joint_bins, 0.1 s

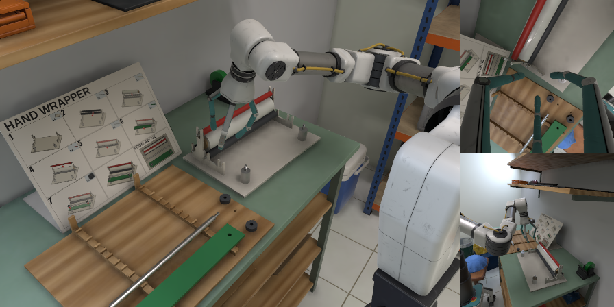R joints 69 35 -68 121 64 -102 -108, 568 -75 994, 26 4 -97, -96 -9 -26, 64, tips 0 -38 199, 33 19 199, -33 19 200. Torso joints 389. Base. Camera -79 510 1616, 57 -54 -62, -68 -73 1

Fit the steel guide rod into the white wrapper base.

133 120 118 132 127 127 142 94 128 128 128 128 128 128 128 128 128 128 128 128 128
